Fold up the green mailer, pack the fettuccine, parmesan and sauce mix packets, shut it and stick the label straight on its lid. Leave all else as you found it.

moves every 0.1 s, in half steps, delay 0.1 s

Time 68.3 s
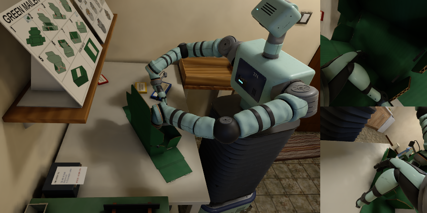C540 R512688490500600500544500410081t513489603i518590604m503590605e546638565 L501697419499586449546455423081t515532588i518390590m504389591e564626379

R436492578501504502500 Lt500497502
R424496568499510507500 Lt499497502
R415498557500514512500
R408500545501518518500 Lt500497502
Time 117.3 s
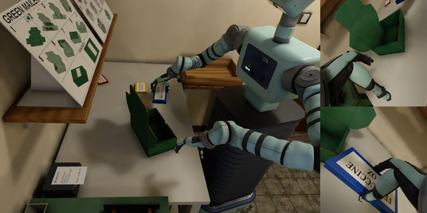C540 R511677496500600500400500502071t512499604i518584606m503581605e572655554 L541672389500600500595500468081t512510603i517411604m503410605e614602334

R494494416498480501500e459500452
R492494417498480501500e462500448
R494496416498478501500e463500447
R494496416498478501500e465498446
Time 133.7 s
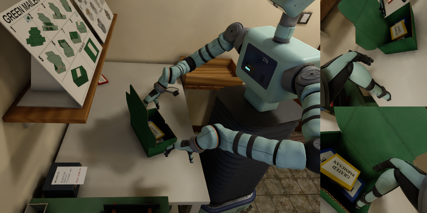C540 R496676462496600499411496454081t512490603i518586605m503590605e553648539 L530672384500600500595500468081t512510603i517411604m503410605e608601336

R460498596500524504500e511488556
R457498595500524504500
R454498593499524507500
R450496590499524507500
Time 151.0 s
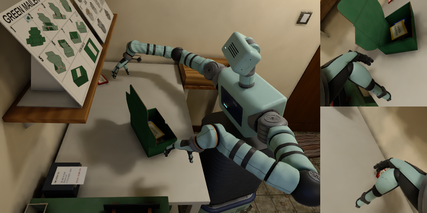C540 R447690557500600499419500442081t513489603i518589604m504590605e538653571 L530672384500600500595500468081t512510603i517411604m503410605e608625327

hold
hold
R503496501
hold
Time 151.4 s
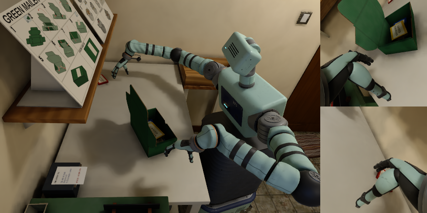C540 R447690557500600500419500441081t513489603i518589604m504590605e538653571 L530672384500600500595500468081t512510603i517411604m503410605e608625327

R503496501
R504494502
hold
R504496500
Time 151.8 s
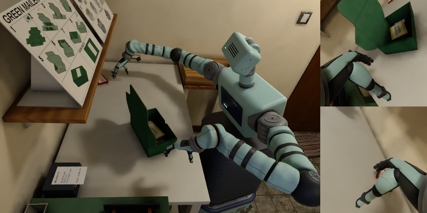C540 R447690558500600500419500442081t513489603i518589604m504590605e538653571 L530672384500600500595500468081t512510603i517411604m503410605e608625327

hold
R502496499
R484500495508500507500
R461506492519500512500
R450508489523500517500
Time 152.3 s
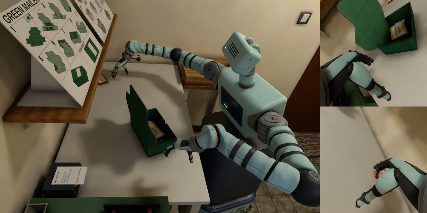C540 R444690557496600505419500442081t513489603i518589604m504590605e535654568 L530672384500600500595500468081t512510603i517411604m503410605e608625327

R447508488525500520500
R448508490525500520500
R448508490525502520500
R447508488527502519500
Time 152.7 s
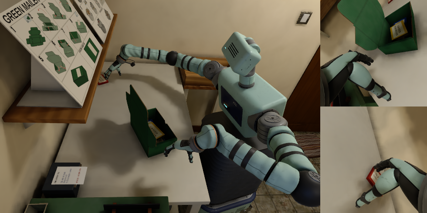C540 R432693556484596523419500442081t513489603i518589604m504590605e529657562 L530672384500600500595500468081t512510603i517411604m503410605e608625327

R447508488527500519500
R447508488525500520500
R448508490525500520500
R467504494520500514500
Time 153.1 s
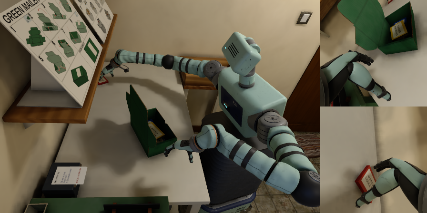C540 R421695555473588538419500442081t513489603i518589604m504590605e524658554 L530672384500600500595500468081t512510603i517411604m503410605e608625327

hold
R502496499
hold
hold
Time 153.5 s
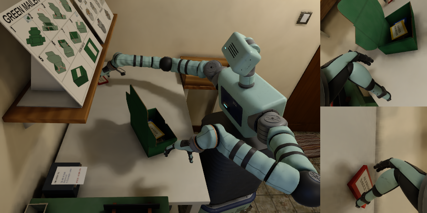C540 R416696555468583545419500442081t513489603i518589604m504590605e521659550 L530672384500600500595500468081t512510603i517411604m503410605e608625327

R504506500
R504518500
R503522501499498503500
R505522502
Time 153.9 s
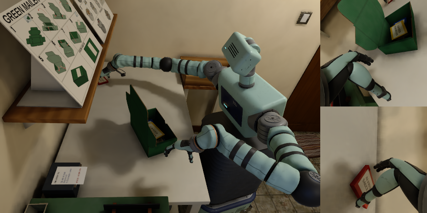C540 R416699555468583545419500442081t513489603i518589604m504590605e521661550 L530672384500600500595500468081t512510603i517411604m503410605e608625327

R505514502
hold
hold
hold
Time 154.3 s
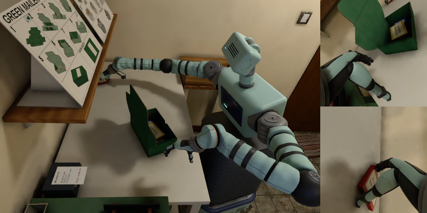C540 R416702555467583545419499441081t513489603i518589604m504590605e522662550 L530672384500600500595500468081t512510603i517411604m503410605e608625327

hold
Rt500504501i500491501m500496500
Rt500510501i500486501m500490500
Rt500511501i500485501m500488500
Rt499513500i500493500m500488500
Rt499504500m500497500
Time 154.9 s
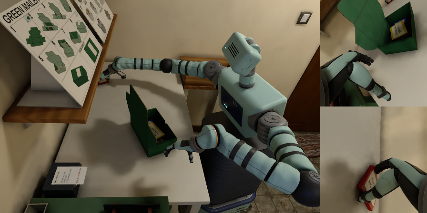C540 R416702555466583545419499441067t513499604i517578605m504578605e522662550 L530672384500600500595500468081t512510603i517411604m503410605e608625327

Rt500509501i500491501
Rt501518501i500486501m500497500
Rt501523500i500483500m500494500
Ri500483500
Rt501522499i500481499m500492499
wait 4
R504494500
R504486500502502499500
R509472500
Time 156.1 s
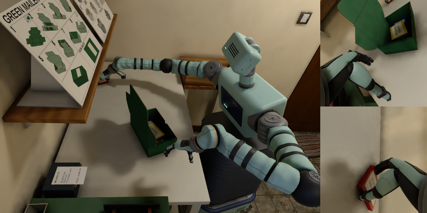C540 R416702555467583545419499441064t513500605i517577605m503577605e522662550 L530672384500600500595500468081t512510603i517411604m503410605e608625327

R519458496
R523458496t500524499m500496500
R515476498
R506490499499500498500
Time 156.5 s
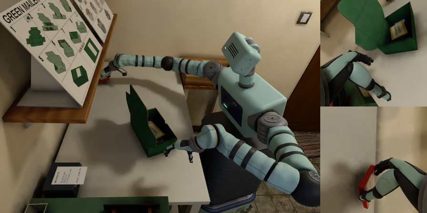C540 R419695555467582546419500442062t513501605i518577605m503574605e524659555 L530672384500600500595500468081t512510603i517411604m503410605e608625327

hold
hold
R524468486504500502500
R550438474505498504500t503523499e532472549
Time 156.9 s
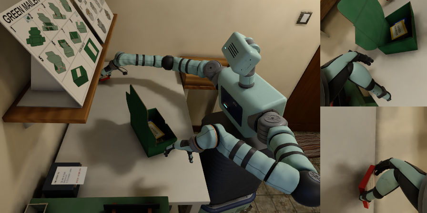C540 R420694554468583546419500442062t512501605i518577605m503574605e526658558 L530673384500600500595500468081t512510603i517411604m503410605e608625327

R558430469505498504500e535462549
R559432467505500504500
R560444459504500502500
R562454451503500501500
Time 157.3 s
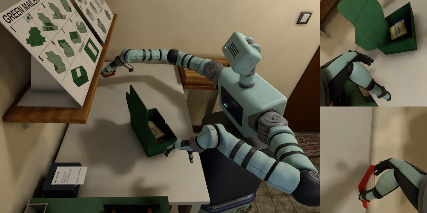C540 R432680547464579549419500442062t513501605i518577605m503574605e534650568 L530672384500600500595500468081t512510603i517411604m503410605e608625327

R566468442
R567478437500500500500
R567486432501498502500t501523499m501498500
R567492432
